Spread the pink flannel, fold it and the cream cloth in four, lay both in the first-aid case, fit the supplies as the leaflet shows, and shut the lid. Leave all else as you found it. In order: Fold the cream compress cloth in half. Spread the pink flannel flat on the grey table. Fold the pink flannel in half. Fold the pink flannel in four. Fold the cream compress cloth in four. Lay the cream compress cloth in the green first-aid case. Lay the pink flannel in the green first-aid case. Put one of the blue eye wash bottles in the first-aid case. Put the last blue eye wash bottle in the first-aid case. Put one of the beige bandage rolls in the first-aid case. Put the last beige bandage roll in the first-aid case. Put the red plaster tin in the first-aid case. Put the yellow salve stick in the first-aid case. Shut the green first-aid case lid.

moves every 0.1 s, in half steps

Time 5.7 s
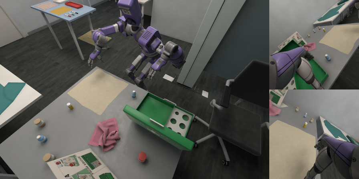C552 R413684466500600500422500437096t515488623i521606624m504606625r487607622e405657550 L536665417500600500578500563096t515512623i521394624m504394625r487393622e594672461

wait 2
Li501500500r500511501
Li502500500m501500500r500542494
Lm502500500r502564467
Li502500500m502500500r503553448
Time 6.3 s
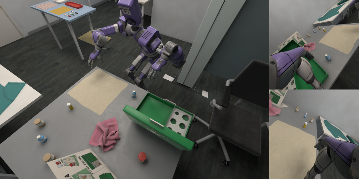C552 R413684466500600500422500437096t515488623i521606624m504606625r487607622e405657550 L536665417500600500578500563096t515512623i523395624m505394625r488435615e594672461

Lr503526454
Lr501503475
Lr500500491
Lr500499496
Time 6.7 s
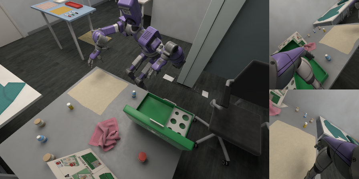C552 R413684466500600500422500437096t515488623i521606624m504606625r487607622e405657550 L536665417500600500578500563096t515512623i524395624m506394625r490460568e594672461

Lr500500498
Ri501500500r500489501
Ri502500500m501500500r500458494
Rm502500500r502436467
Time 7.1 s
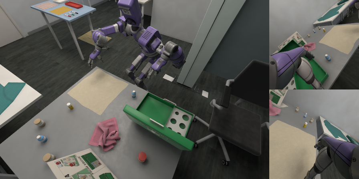C552 R413684466500600500422500437096t515488623i522605624m504606625r487592623e405657550 L536665417500600500578500563096t515512623i524395624m506394625r490460566e594672461

Rm502500500r503447447
Ri501500500r502475456
Rr501496477
Rr500499493
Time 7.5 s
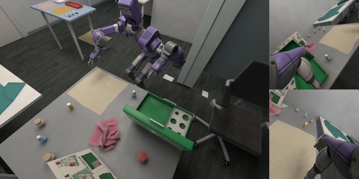C552 R413684466500600500422500437096t515488623i524605624m506606625r490540571e405657550 L536665417500600500578500563096t515512623i524395624m506394625r490460566e594672461

Ri500498501r500500495 Li500502501
R507508505500494500500t500506501i500491501m500494500 Lt500494501i500509501m500506500
R516518516500484500500t500511501i500486501m500488500 Lt500489501i500514501m500512500
R525528525500474500500t500511501i500488500m500488500 Lt500489501i500512500m500512500
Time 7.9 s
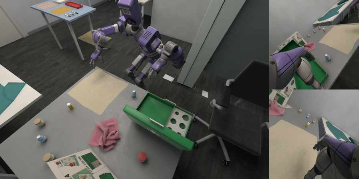C552 R416687469500600500428500431085t515496624i524594626m506598625r490540567e404659552 L536665417500600500578500563085t515504624i524406626m506402625r490460566e594672461

R530534530500468500500t500512500i500490499m500488500 Lt500488500i500510499m500512500
R534540532500464500500t500513500i500489500m500488500 Lt500487500i500511500m500512500
R537542534500462500500t500513500i500488500m500488500 Lt500487500i500512500m500512500
R537540534500464498500t500513500i500488500m500488500 Lt500487500i500512500m500512500
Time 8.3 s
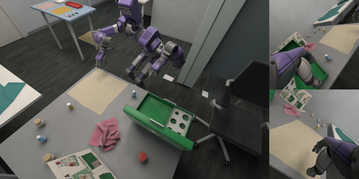C552 R422694475499600500445499416060t515509624i524582625m506585625r490540567e401665560 L536665417500600500578500563060t515491624i524418625m506415625r490460566e594672461

R535540534500464498500t500511500i500495500m500489500 Lt500489500i500505500m500511500
R535540534500464500500t500503500i500496500m500495500e493518543 Lt500497500i500504500m500505500
R537540534502464500500t500502500i500498500m500496500 Lt500498500i500502500m500504500
R537540534502464500500t500499500i500499500m500499500 Lt500501500i500501500m500501500
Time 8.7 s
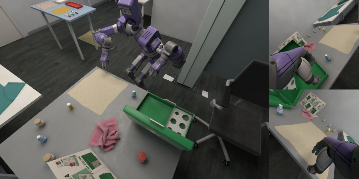C552 R431704483499600500473500404043t515517624i523575625m506576625r490540567e400669570 L536665417500600500578500563043t515483624i524425625m506425625r490460566e594672461

R535542534500464498500t500506499i500497499m500496499r500501498 Lt500494499i500503499m500504499r500500499
R532540532500464498500t500502500i500499500m500499500r500500499 Lt500498500i500501500m500501500r499500500
R535540534500464500500t500505500i500498500m500497500 Lt500496500i500502500m500502500r500500499
R536538532500466500500t500499500i500501500m500501500r500500501 Lt500501501i500499501m500499501r500500501
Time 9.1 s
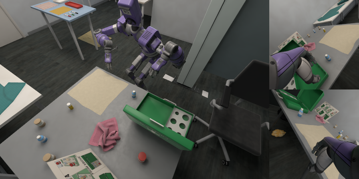C552 R438713490499600500500500400037t515521624i523573625m506573625r490540566e400674578 L536665417500600500578500563038t515480624i524427625m506427625r490460566e594672461

R537540534500464500500i500501500
R534540532500464500500 Lt500501500i500499500
R534540532502464498500 Lm500499500
R535538534502464498500e501504522
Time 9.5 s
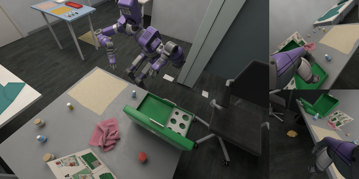C552 R446721497500600500527500404040t515519624i523574625m506574625r490540566e401678584 L536665417500600500578500563040t515481624i524426625m506426626r490460567e594672461

R535540534500464500500e501504520
R535540534500464500500
R537540534500464500500
R534538532500466500500
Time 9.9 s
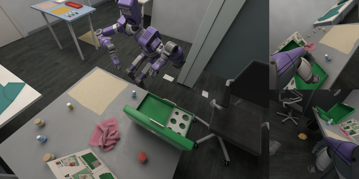C552 R453729503500600499549500413040t515519624i523574625m506574625r490540566e401679587 L536665417500600500578500563040t515481624i524426625m506425626r490460567e594672461

R535540534500464500500
R535540534500464500500
R534540532500464500500
R536540532502464498500
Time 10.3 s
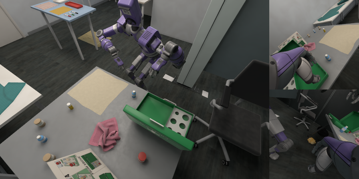C552 R461739511500600499573500431040t515519624i523574625m506574625r490540566e403682588 L536665417500600500578500563040t515481624i524426625m506425626r490460567e594672461

R536540532502464500500
R535538534500464500500
R535538534500466500500
R535540534500464500500e506512483
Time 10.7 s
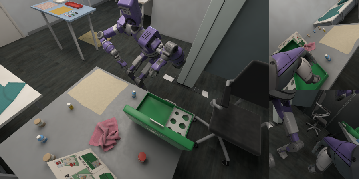C552 R469747519500600500588500452040t515519624i523574625m506574625r490540566e404685587 L536665417500600500578500563040t515481624i524426625m506425626r490460567e594672461

R534540532500464500500e505510479
R532536530500468500500
R525528525500474500500
R516518516500482500500
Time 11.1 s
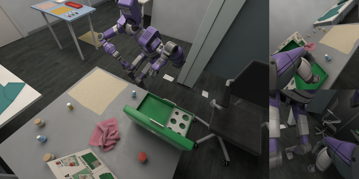C552 R475754524500600499596500473040t515519624i523574625m506574625r490540566e405688583 L536665417500600500578500563040t515481624i524426625m506425626r490460567e594672461

hold
R502502502
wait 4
R500498500
R500492498e505500505 L500492500e498498496
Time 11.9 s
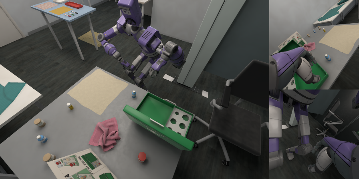C552 R476754525500600500597500475040t515519624i523574625m506574625r490540566e406689583 L536665417500600500578500563040t515481624i524426625m506425626r490460567e594672461

R498482498e509496511 L500480500e493490495
R498470500e512486515 L500468500e493478495
R500460500e514478514 L500460502e493468495
R500452498e512472513 L500452502e493462493
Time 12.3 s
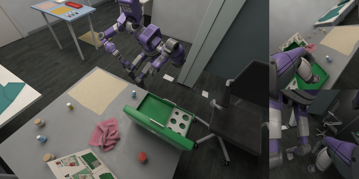C552 R476749525500600499597500475040t515519624i523574625m506574625r490540566e408686585 L536660417500600500578500563040t515481624i524426625m506425626r490460567e592667459

R498448498e509468511 L500448500e493458491
R498454500e509468509 L500452500e495460495
R500458500e509468507 L500458500e498462498
R500460500e509466505 L500460500498500500500e498464498
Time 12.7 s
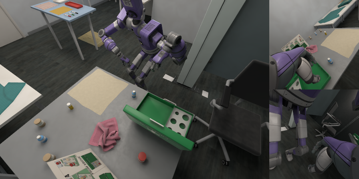C552 R475738524500600499597500475040t515519624i523574625m506574625r490540566e410679587 L536648417500600500578500563040t515481624i524426625m506425626r490460567e591658458

R500458500e509464505 L500456498e498462498
R500458500e509464505 L500458500e498460498
R500456500e509464505 L500458500e498460498
R500456500e509464505 L500456500500500502500e498460498
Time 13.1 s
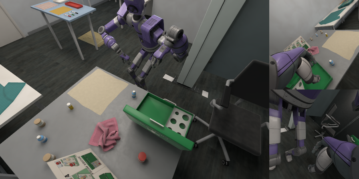C552 R475728524500600499597500475040t515519624i523574625m506574625r490540566e412671589 L536639417500600499578501563040t515481624i524426625m506425626r490460567e591650457

R500458500e509464505 L500458500e498460498
R500458500e509464505 L500456500e498458498
R500460500e509464505 L500460500e498460498
R500460500e509464505 L500460500e498460498
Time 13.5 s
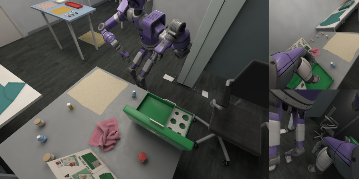C552 R475719524500600499597500475040t515519624i523574625m506574625r490540566e413663590 L536629417499600499578501563040t515481624i524426625m506425626r490460567e590641457

R500460500e511466507 L500462500e498462498
R500462500e513466506 L500462500e498462500
R502464500e515466508 L500464500e498462502
R502474502e519468510 L500474500500500498500e499470504
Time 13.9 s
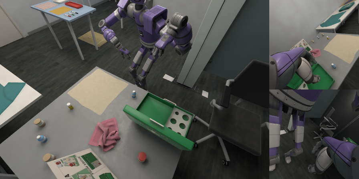C552 R475712524500600499597500475040t515519624i523574625m506574625r490540566e416655591 L536622417499600499578501563040t515481624i524426625m506425626r490460567e590633457

R502488502e517486510 L500488498502500498500e496484502
Re511502505 L498500498
hold
R500496500500500500500
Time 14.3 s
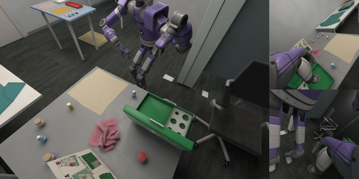C552 R476710525500600500597500475040t515519624i523574625m506574625r490540566e419654593 L536620417500600500578500563040t515481624i524426625m506425626r490460567e589631457

hold
hold
B501501499
B505504496
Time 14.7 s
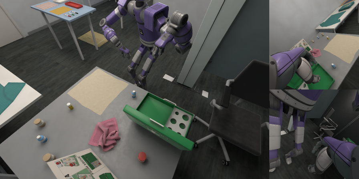C552 R476709525500600500597500475040t515519624i523574625m506574625r490540566e418654593 L536620416500600500578500563040t515481624i524426625m506425626r490460567e589631457

B512509492
B519515487
B525520483
L499502496 B531524479
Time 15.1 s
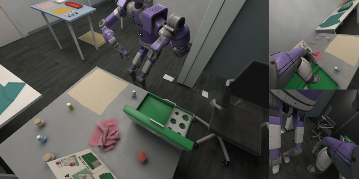C552 R473709518500600500596500471040t515519624i523574625m506574625r490540566e418654587 L529620407500600500580500560040t515481624i524426625m506425626r490460567e584631445

B536528475
B540531472
B543533470
B545534469
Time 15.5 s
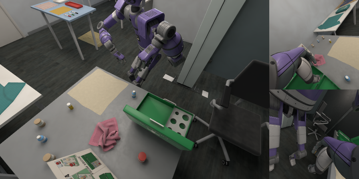C552 R463709499500600500593500462040t515519624i523574625m506574625r490540566e415654575 L509620384500600500585500553040t515481624i524426625m506425626r490460567e569631421

B547536468
B546535468
B546535468
B543533470
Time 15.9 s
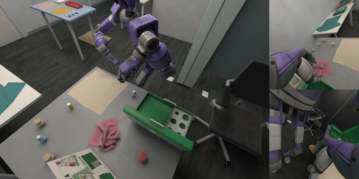C552 R450709480500600500589500454040t515519624i523574625m506574625r490540566e410654561 L485620361500600500590500544040t515481624i524426625m506425626r490460567e549631392

B541532472
B537529474
B533526476
B529522480
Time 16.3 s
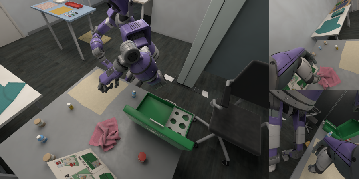C552 R441709468500600500585500448040t515519624i523574625m506574625r490540566e406654550 L467620347500600500593500538040t515481624i524426625m506425626r490460567e530631371

B523517484
R500500502 B516513489
B509507494
hold
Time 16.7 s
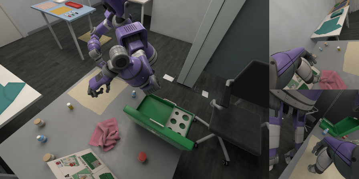C552 R435709462500600500583500445040t515519624i523574625m506574625r490540566e403654545 L457620340500600500594500535040t515481624i524426625m506425626r490460567e521631361

hold
hold
hold
hold
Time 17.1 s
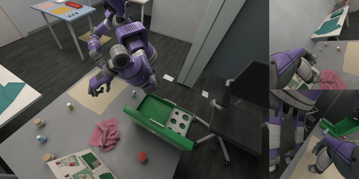C552 R435709462500600500583500445040t515519624i523574625m506574625r490540566e403654545 L458620340500600500594500535040t515481624i524426625m506425626r490460567e521631361

hold
hold
R502500498 L487516510500504500500e509504505
R505498493 L472536522500510500500e517510510
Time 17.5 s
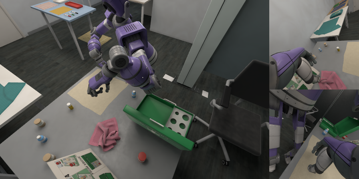C552 R436709462500600500583500445040t515519624i523574625m506574625r490540566e403654545 L456622342500600500595500533040t515481624i524426625m506425626r490460567e522631362

L460556531500514500500
L450568539500516500500
L445574543500518500500
L445574543500518502500
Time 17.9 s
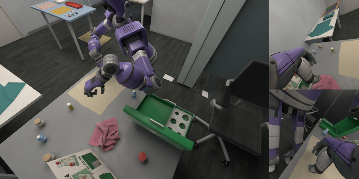C552 R436709461500600500583500445040t515519624i523574625m506574625r490540566e403654544 L446635349501600500597500522040t515481624i524426625m506425626r490460567e523636364

L443576543500520502500
L441576544500520502500e491520505
L443574543500518500500e488516502
L443574543500518502500
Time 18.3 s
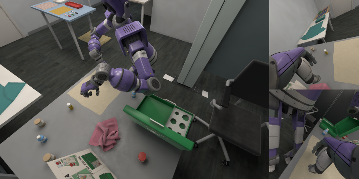C552 R436709461500600500583500445040t515519624i523574625m506574625r490540566e403654544 L434651359501600500600499508040t515481624i524426625m506425626r490460567e522639365

L445574543500518502500
L443578543500520502500
L443576543500520502500
L441576544500520502500
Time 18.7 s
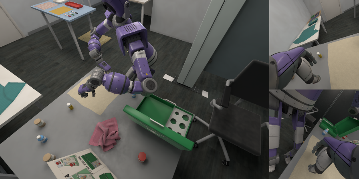C552 R436709461500600500583500445040t515519624i523574625m506574625r490540566e403654544 L422667368500600500600500494040t515481624i524426625m506425626r490460567e517639363

L441576542500518502500e448534503
L441574542500518502500e443556515
L441574544500520500500
L443574543500520500500
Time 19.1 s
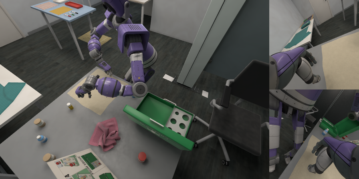C552 R436709461500600500583500445040t515519624i523574625m506574625r490540566e403654544 L410684378501600501598500479040t515481624i524426625m506425626r490460567e505649366

L443574542498518502500
L443576543498518502500
L445574543500518502500
L448568539500516502500
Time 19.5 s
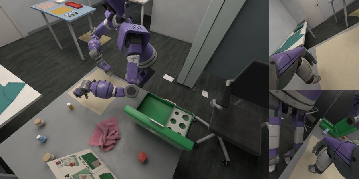C552 R436709461500600500583500445040t515519624i523574625m506574625r490540566e403654544 L396702388500600500594500465040t515481624i524426625m506425626r490460567e493659373

L460554531500514500500
L471538524500510500500
L485520512
hold
